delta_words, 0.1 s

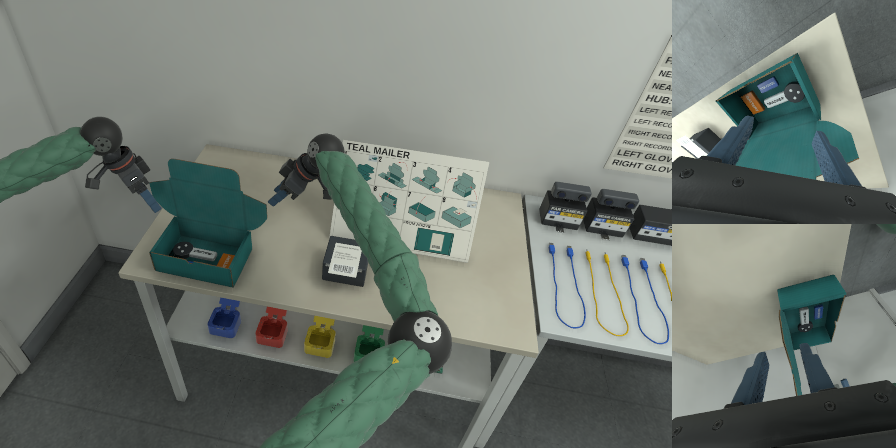R -117 860 1007, -60 79 13, -23 -1 -97, 40. L -439 865 977, 32 95 5, -57 15 81, 74. Base. Camera 1891, 3 69 72, 100 -5 0

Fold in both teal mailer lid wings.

R right 0 tipaway 0 L left 35 up 27 away 30 tipaway 5 cw 19 tipright 8 B500500500
